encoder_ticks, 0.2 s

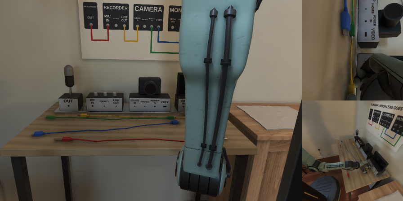R joints 88 12 96 22 -47 -81, 147 -664 806, -28 -71 -64, 88 -45 11, 7, tips 22 37 129, 24 72 131, 8 52 89, -13 48 80. Torso joints 565. Base. Camera 60 289 1163, 32 -90 -30, -94 -34 3
3049,2181,3138,2298,1509,1123,7,22,37,129,24,72,131,8,52,89,-13,48,80,565,0,0,2048

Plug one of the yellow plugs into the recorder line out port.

3049,2181,3137,2299,1510,1122,4,23,36,129,25,67,131,8,52,89,-13,48,80,565,0,0,2048
